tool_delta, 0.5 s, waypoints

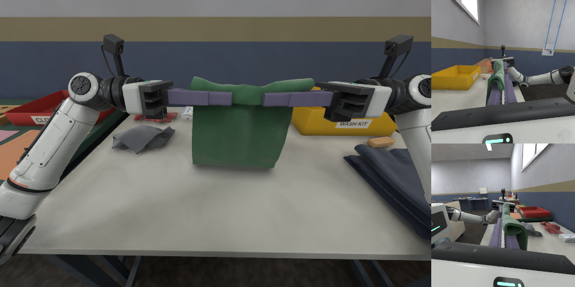R 103 112 305, -100 3 3, 3 19 98, 8. L 19 111 308, 100 3 -3, -3 -19 -98, 7. Base. Head 0 36. Camera 369, 0 58 81, 100 0 0

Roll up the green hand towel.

R503501500500500461501 L503498500501500540499 B500500500 E500500
